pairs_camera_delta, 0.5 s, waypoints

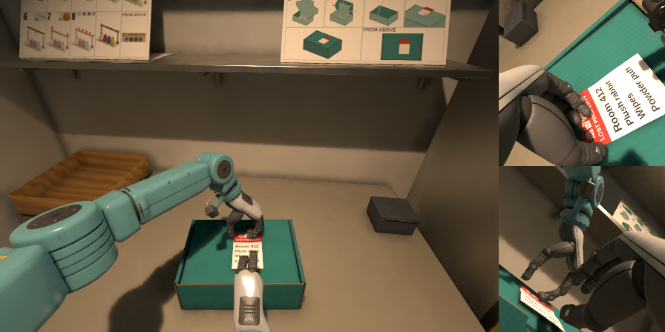R -3 228 509, 4 1 100, 3 -100 1, 26, tips 15 26 125, 21 67 125, 4 67 126. L -21 182 636, -23 82 52, -96 -10 -28, 36, tips 15 -21 124, 21 -72 125, 4 -73 126. Base. Head 0 32. Camera 616, 0 -85 -52

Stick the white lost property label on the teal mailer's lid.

R: position x=+1 y=+1 z=-2 rotation rx=-0.1 ry=+0.2 rz=+0.0 grip=-1 thumb thumb_x=+0 thumb_y=+1 thumb_z=+0 index index_x=+0 index_y=+0 index_z=+0 middle middle_x=+0 middle_y=+0 middle_z=+0 | L: position x=-2 y=+9 z=+5 rotation rx=-0.5 ry=-0.5 rz=+0.9 grip=+10 thumb thumb_x=+0 thumb_y=+0 thumb_z=+0 index index_x=+0 index_y=-19 index_z=+1 middle middle_x=+0 middle_y=+0 middle_z=-1 | base forward=+0 left=+0 turn_left=+0.0 | head pan=-0.1 tilt=+0.0
